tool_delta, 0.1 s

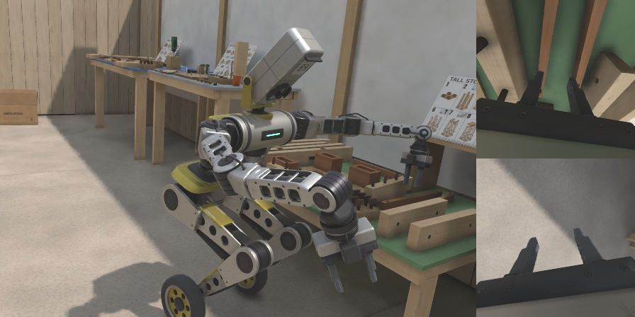R 270 432 735, 39 91 11, 92 -40 4, 59. L 753 483 1610, -12 97 -19, 50 -11 -86, 40. Base. Camera 595, 2 26 97, 100 -8 0

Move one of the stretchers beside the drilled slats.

R500500500 L537489500507513498500 B500500500
